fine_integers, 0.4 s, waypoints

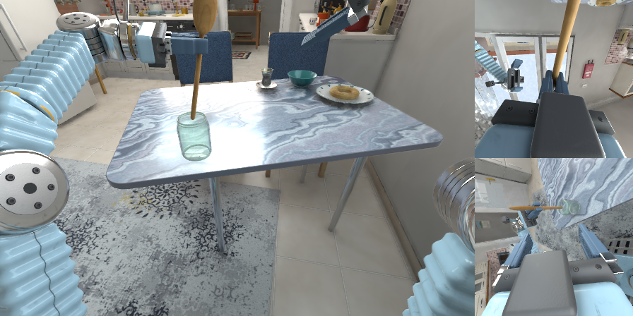R 462 -101 366, 49 65 -58, 1 -67 -74, 94. L 571 60 304, 16 -98 -9, 98 15 16, 10. Camera 59 -16 390, 79 1 -61, 0 -100 -1
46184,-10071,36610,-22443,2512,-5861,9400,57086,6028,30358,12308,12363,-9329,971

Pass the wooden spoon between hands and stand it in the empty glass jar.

46215,-10096,36546,-22531,2447,-5736,9400,58822,6056,21607,12734,13283,-9576,0
